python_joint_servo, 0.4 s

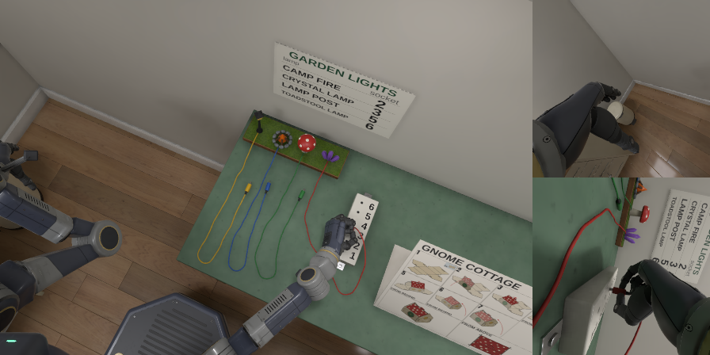R joints 20 19 6 72 41 -26 -113, 631 -422 55, 60 -65 -47, 76 64 9, 1, tips 17 34 106, 20 56 108, 6 45 63, -10 43 57, -22 42 51. L joints -7 47 42 127 -44 -111 -14, 367 417 265, 6 1 -100, -54 -84 -4, 96, tips 15 12 123, 21 -106 124, 4 -106 125, -13 -107 122, -28 -104 102. Torso joints 624. Base. Camera 276 -305 1287, 30 14 -94, 42 -91 0
right.servo_j([0.352, 0.327, 0.112, 1.253, 0.708, -0.458, -1.978])
right.gripper.move(0.001)
right.move_thumb(0.017, 0.034, 0.106)
right.move_index(0.020, 0.056, 0.108)
right.move_middle(0.006, 0.045, 0.063)
right.move_ring(-0.010, 0.043, 0.057)
right.move_little(-0.022, 0.042, 0.051)
left.servo_j([-0.127, 0.827, 0.742, 2.208, -0.776, -1.933, -0.246])
left.gripper.move(0.096)
left.move_thumb(0.015, 0.012, 0.123)
left.move_index(0.021, -0.106, 0.124)
left.move_middle(0.004, -0.106, 0.125)
left.move_ring(-0.013, -0.107, 0.122)
left.move_little(-0.028, -0.104, 0.102)
torso.move(0.624)
base.move(0.000, 0.000, 0.000)

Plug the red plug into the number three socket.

right.servo_j([0.374, 0.320, 0.091, 1.200, 0.798, -0.421, -2.071])
right.gripper.move(0.000)
right.move_thumb(0.021, 0.056, 0.093)
right.move_index(0.023, 0.036, 0.093)
right.move_ring(-0.011, 0.043, 0.056)
right.move_little(-0.021, 0.041, 0.052)
left.servo_j([-0.130, 0.827, 0.738, 2.205, -0.780, -1.932, -0.241])
base.move(0.000, 0.000, -0.001)
